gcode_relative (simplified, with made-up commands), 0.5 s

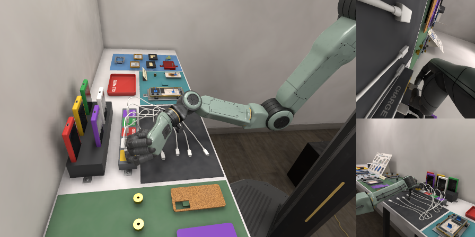R 474 561 53, 67 67 -33, -70 71 1, 3, tips 21 40 129, 25 69 131, 8 54 75, -14 52 67. Base. Camera 108 832 532, 44 -66 -61, -79 -61 9

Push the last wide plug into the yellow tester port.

G91 G1 X0.4 Y-2.2 Z3.9 A1.5 B1.8 C0.1 S0.4
